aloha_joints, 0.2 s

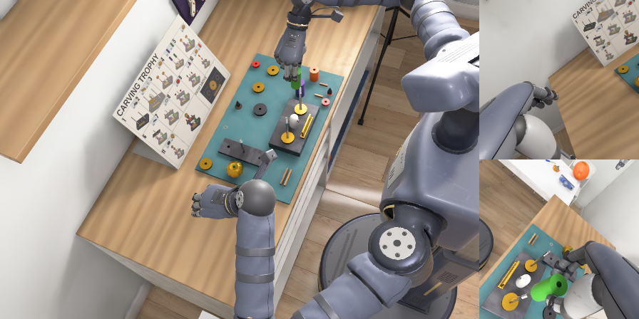R joints 60 63 -54 101 109 -80 -57, 472 -256 1052, 1 0 -100, 0 100 0, 23, tips 15 27 124, 24 66 125, 6 65 125, -10 42 56, -22 41 51. L joints 73 63 -49 133 68 -98 60, 447 239 1162, 0 0 -100, -100 0 0, 96, tips 15 12 123, 21 -106 124, 4 -106 125, -13 -107 122, -28 -104 102. Torso joints 762. Base. Camera 151 502 2114, 30 -36 -88, -90 -41 -13
[1.269, 1.103, -0.847, 2.329, 1.185, -1.709, 1.051, 1.00, 0.015, 0.012, 0.123, 0.021, -0.106, 0.124, 0.004, -0.106, 0.125, -0.013, -0.107, 0.122, -0.028, -0.104, 0.102, 1.054, 1.095, -0.947, 1.767, 1.904, -1.395, -0.991, 0.24, 0.015, 0.027, 0.124, 0.024, 0.066, 0.125, 0.006, 0.065, 0.125, -0.010, 0.042, 0.056, -0.022, 0.041, 0.051, 0.762, 0.000, 0.000, 0.000]

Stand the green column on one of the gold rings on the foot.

[1.270, 1.103, -0.847, 2.326, 1.185, -1.709, 1.048, 1.00, 0.015, 0.012, 0.123, 0.021, -0.106, 0.124, 0.004, -0.106, 0.125, -0.013, -0.107, 0.122, -0.028, -0.104, 0.102, 1.059, 1.138, -0.979, 1.788, 1.932, -1.375, -1.011, 0.08, 0.016, 0.040, 0.121, 0.023, 0.058, 0.123, 0.006, 0.060, 0.123, -0.010, 0.043, 0.056, -0.021, 0.041, 0.052, 0.761, 0.000, 0.000, 0.000]
